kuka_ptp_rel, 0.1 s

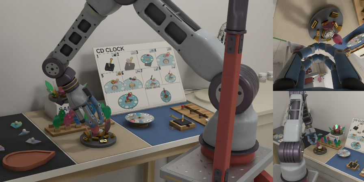R joints -14 46 96 -19 67 96, 744 40 919, -37 -40 -84, 39 -89 25, 0, tips 18 -5 146, 18 7 146, -18 4 146, -18 -6 146. Torso joints 459. Base. Camera -248 1167 1516, 56 -77 -30, -80 -60 4

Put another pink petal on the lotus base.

PTP_REL {A1 0.00, A2 0.10, A3 0.03, A4 -0.02, A5 -0.12, A6 0.04}
